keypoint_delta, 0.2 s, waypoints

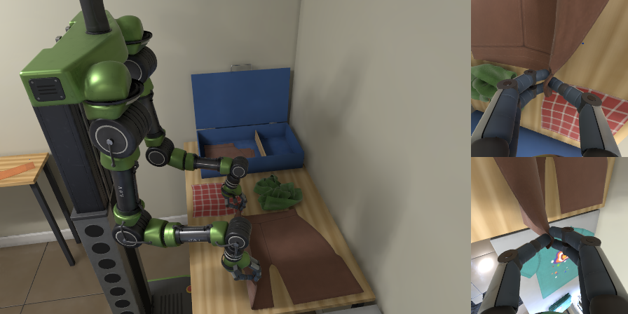R 46 996 674, 48 87 8, 86 -49 14, 0, tips 0 -7 142, 12 7 144, -12 8 145. L 1 1086 1101, 27 96 4, -95 27 -15, 0, tips 0 6 141, 12 -9 145, -12 -8 145. Base. Camera 1963, -1 59 81, 100 1 0

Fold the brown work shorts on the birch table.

R518482503513494501511492501t500518490i500486494m500485493 L506492501505498502505498502t500484491i500514494m500515493 B500500500
